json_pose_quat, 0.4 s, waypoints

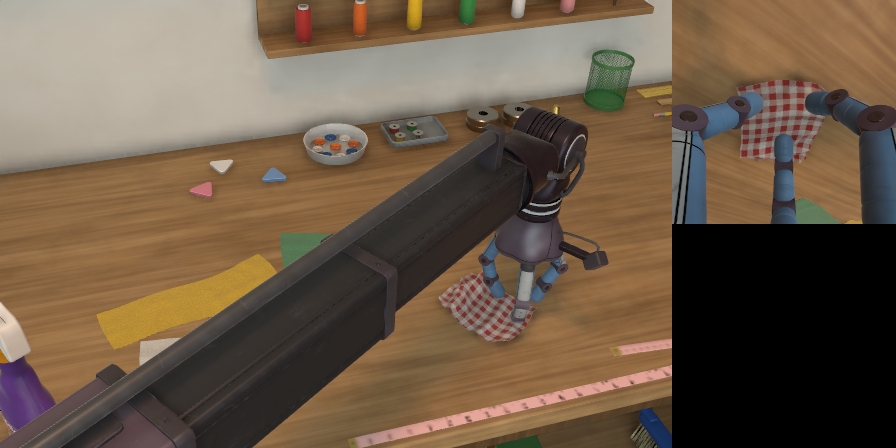R 894 -187 854, 0 0 -100, -76 66 0, 40, tips 0 -28 147, 25 14 146, -24 14 147. Camera 84 -362 1580, 69 39 -60, 49 -87 0
{"arm": {"position": [0.894, -0.187, 0.854], "rotation": [0.001, -0.415, 0.910, 0.001], "gripper": 0.040, "thumb": [0.000, -0.028, 0.147], "index": [0.025, 0.014, 0.146], "middle": [-0.024, 0.014, 0.147]}}

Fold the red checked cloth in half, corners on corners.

{"arm": {"position": [0.895, -0.186, 0.813], "middle": [-0.025, 0.014, 0.147]}}
